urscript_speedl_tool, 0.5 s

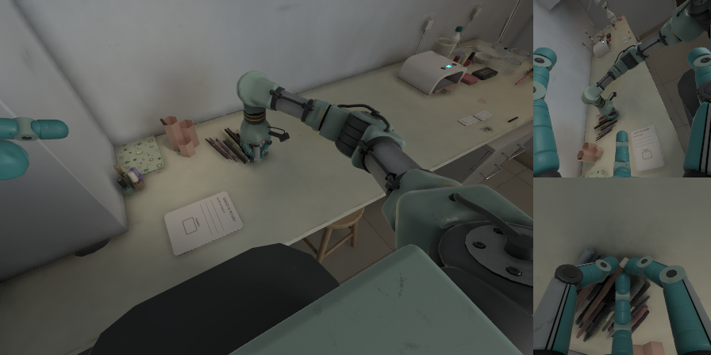R -31 557 534, 0 100 0, -82 0 -57, 8, tips 0 -13 147, 9 6 146, -9 6 145. L -166 80 147, 85 27 46, 47 2 -88, 142, tips 0 82 147, 71 -41 147, -71 -41 147. Head -28 51. Camera 572, 0 78 63, 100 0 0

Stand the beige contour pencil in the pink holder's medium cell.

speedl(in_tool([0.000, 0.000, -0.023, 0.00, 0.00, 0.00]), a=5) # right
rq_move(255) # right
set_thumb([0.000, 0.000, 0.000]) # right
set_index([0.003, -0.002, 0.000]) # right
set_middle([-0.002, -0.001, 0.000]) # right
speedl(in_tool([0.000, 0.000, 0.000, 0.00, 0.00, 0.00]), a=5) # left
rq_move(0) # left
set_thumb([0.000, 0.000, 0.000]) # left
set_index([0.000, 0.000, 0.000]) # left
set_middle([0.000, 0.000, 0.000]) # left
set_head([0.00, 0.00])
